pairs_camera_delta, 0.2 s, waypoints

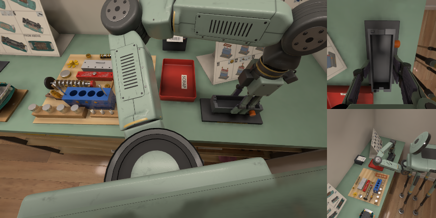R 256 -24 444, 0 48 88, -5 87 -48, 53. Base. Head -8 61. Camera 448, 0 -48 -88

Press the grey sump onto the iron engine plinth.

position x=+0 y=+3 z=+4 grip=-9 | base forward=+0 left=+0 turn_left=+0.0
